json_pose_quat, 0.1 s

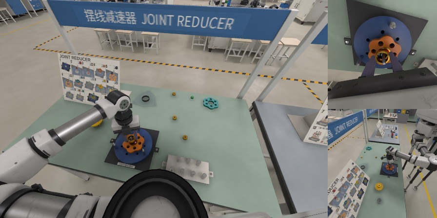R 562 102 874, -14 -1 -99, 7 -100 0, 38. Base. Head -9 49. Camera 247 -12 1419, 65 -10 -75, -15 -99 0
{"arm": {"position": [0.562, 0.102, 0.874], "rotation": [0.001, 0.997, 0.037, -0.071], "gripper": 0.038}, "base": [0.000, 0.000, 0.000], "head": [-0.149, 0.849]}

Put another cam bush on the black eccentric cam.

{"arm": {"position": [0.562, 0.103, 0.872], "rotation": [0.003, 0.997, 0.037, -0.071], "gripper": 0.000}}
